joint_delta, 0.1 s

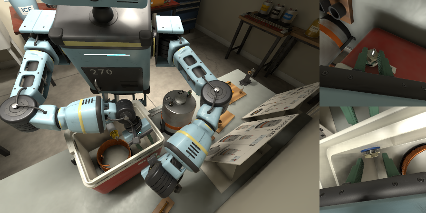R joints 99 2 -97 102 59 -67 80, 388 147 903, 21 37 -90, 46 -85 -24, 45. L joints 107 27 -107 74 118 -96 -103, 456 184 900, -58 -1 -81, 45 -84 -31, 25. Torso joints 456. Base. Camera 703 146 1542, -64 9 -76, 7 100 6

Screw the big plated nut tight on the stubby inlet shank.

R508486494496497479505475 L501465485462499454524487 B500500500
